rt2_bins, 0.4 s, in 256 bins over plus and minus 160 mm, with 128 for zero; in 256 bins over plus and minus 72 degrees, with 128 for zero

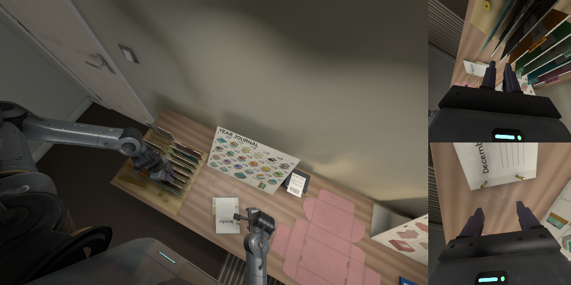R 244 -155 100, -2 4 -100, 88 48 0, 71. L 227 269 223, -5 -30 -95, 89 42 -18, 20. Base. Head 29 68. Camera 210 27 982, 33 18 -93, 48 -88 0

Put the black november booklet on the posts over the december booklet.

0 128 128 128 128 128 128 63 135 154 89 154 123 90 201 128 128 128 128 128
